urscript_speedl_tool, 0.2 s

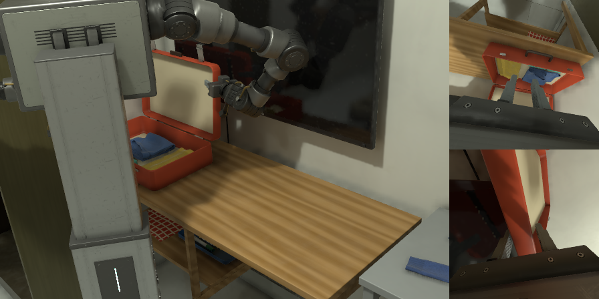R -86 653 1902, -40 4 91, -91 -9 -40, 47. L -522 741 1693, 41 82 40, -69 0 72, 30. Base. Camera 1727, -3 44 90, 100 7 0

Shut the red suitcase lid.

speedl(in_tool([-0.001, 0.017, -0.009, -0.04, -0.04, -0.09]), a=5) # right
rq_move(147) # right
speedl(in_tool([0.000, 0.000, 0.000, 0.00, 0.00, 0.00]), a=5) # left
rq_move(186) # left
set_base([0.000, 0.000, 0.00])
